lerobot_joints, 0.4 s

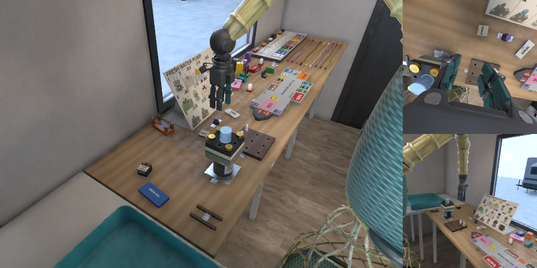R joints 132 12 36 109 -50 -46 56, 674 -16 233, -1 0 -100, 5 -100 0, 47. Torso joints 710. Base. Camera 194 676 744, 50 -60 -63, -77 -64 0
{"j1.pos": 132.4, "j2.pos": 12.3, "j3.pos": 36.4, "j4.pos": 109.1, "j5.pos": -49.6, "j6.pos": -46.2, "j7.pos": 55.9, "grip.pos": 42, "t1.pos": 709.8, "forward.pos": 0.0, "left.pos": 0.0, "turn_left.pos": 0.0}

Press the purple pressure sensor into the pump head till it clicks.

{"j1.pos": 122.9, "j2.pos": 19.6, "j3.pos": 36.5, "j4.pos": 101.1, "j5.pos": -58.2, "j6.pos": -49.5, "j7.pos": 24.0, "grip.pos": 42, "t1.pos": 709.6, "forward.pos": 0.0, "left.pos": 0.0, "turn_left.pos": 0.0}
